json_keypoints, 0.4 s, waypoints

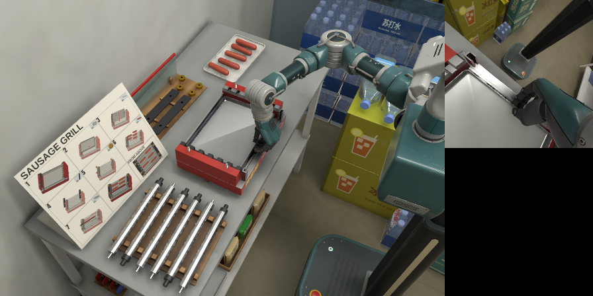R 488 -55 78, 44 4 -90, -90 2 -44, 1, tips 16 39 124, 23 54 125, 5 55 125, -12 50 121, -28 53 109. Base. Camera 229 810 1196, 25 -56 -79, -91 -42 1
{"arm": {"points": [435.2, -59.8, 185.7, 497.0, -54.9, 82.5, 478.5, -54.5, 73.5], "thumb": [15.6, 39.2, 123.7], "index": [22.7, 54.4, 124.7], "middle": [4.8, 55.0, 124.9], "ring": [-12.2, 50.3, 120.6], "little": [-28.0, 52.8, 109.5]}, "base": [0.0, 0.0, 0.000]}

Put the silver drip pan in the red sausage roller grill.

{"arm": {"points": [456.7, -57.7, 188.6, 498.7, -54.2, 75.8, 479.5, -54.2, 70.4], "thumb": [16.8, 60.9, 114.5], "index": [20.8, 43.2, 120.7], "middle": [4.8, 51.1, 122.6], "ring": [-11.5, 47.9, 119.8], "little": [-27.9, 52.8, 109.5]}}
